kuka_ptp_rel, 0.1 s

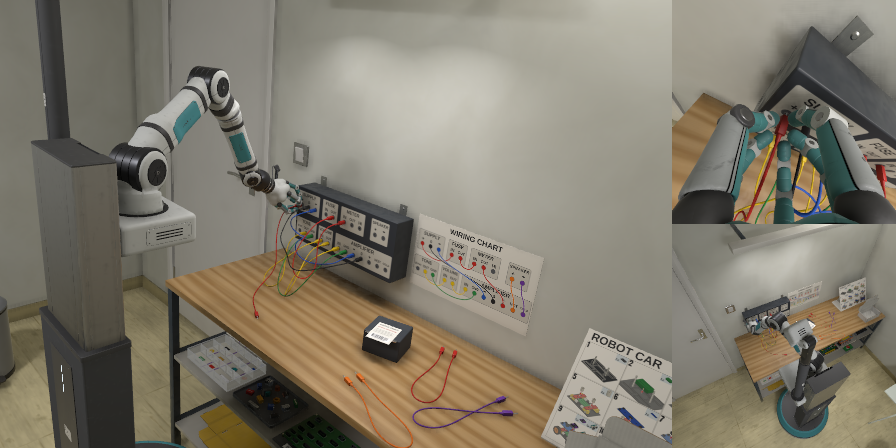R joints -23 52 95 48 -30 80, 779 211 1040, 83 -4 -55, -22 -94 -27, 23, tips 0 -23 146, 21 -7 147, 7 11 144, -13 18 146, -21 -7 147. Torso joints 844. Base. Camera -532 -1284 1688, 68 65 -34, 72 -69 9

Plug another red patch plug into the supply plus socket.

PTP_REL {A1 -0.23, A2 1.49, A3 0.54, A4 -3.94, A5 -5.11, A6 3.67}
